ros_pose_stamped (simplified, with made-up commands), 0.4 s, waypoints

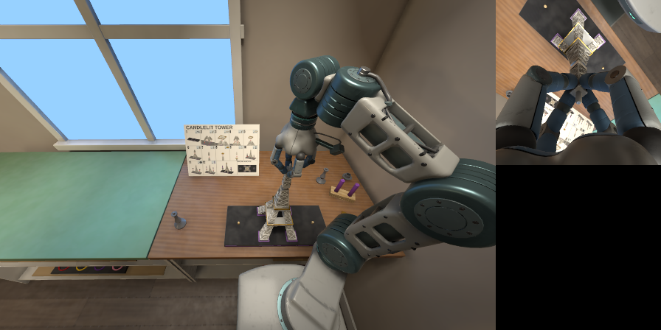R 370 35 384, 0 0 -100, -2 100 0, 11, tips 0 -15 155, 15 0 155, 0 15 156, -15 0 155. Base. Head 0 45. Camera 21 163 754, 71 0 -71, 0 -100 0
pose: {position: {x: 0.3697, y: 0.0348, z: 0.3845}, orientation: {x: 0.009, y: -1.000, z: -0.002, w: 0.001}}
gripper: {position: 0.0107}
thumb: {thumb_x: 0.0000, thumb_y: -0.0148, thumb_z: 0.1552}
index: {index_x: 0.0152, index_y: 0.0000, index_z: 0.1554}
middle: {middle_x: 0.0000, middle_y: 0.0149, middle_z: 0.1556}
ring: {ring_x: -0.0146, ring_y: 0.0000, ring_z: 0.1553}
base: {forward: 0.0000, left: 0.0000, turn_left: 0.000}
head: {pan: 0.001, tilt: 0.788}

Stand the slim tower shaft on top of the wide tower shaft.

pose: {position: {x: 0.3699, y: 0.0349, z: 0.3747}, orientation: {x: 0.009, y: -1.000, z: -0.002, w: 0.001}}
gripper: {position: 0.0000}
thumb: {thumb_x: 0.0000, thumb_y: 0.0165, thumb_z: 0.1322}
index: {index_x: -0.0293, index_y: 0.0000, index_z: 0.1145}
middle: {middle_x: 0.0000, middle_y: -0.0296, middle_z: 0.1150}
ring: {ring_x: 0.0299, ring_y: 0.0000, ring_z: 0.1145}
base: {forward: 0.0001, left: 0.0000, turn_left: 0.000}
